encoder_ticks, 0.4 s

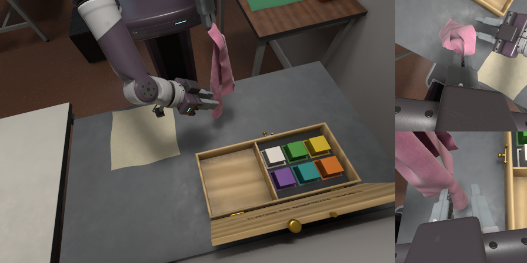R joints -16 45 21 78 65 56 -135, 472 99 988, -15 74 -66, 98 20 0, 28. L joints -19 -15 28 104 -14 51 45, 393 122 1189, 28 11 -95, 33 -94 -1, 2. Torso joints 766. Base. Camera 826 37 1475, -47 0 -88, 20 97 -10
1871,2564,2282,2933,2790,2682,515,28,1836,1872,2361,3229,1886,2630,2566,2,766,0,0,2048

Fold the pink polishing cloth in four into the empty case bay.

1871,2564,2282,2933,2790,2682,515,28,1836,1872,2361,3229,1886,2630,2566,4,766,0,0,2048
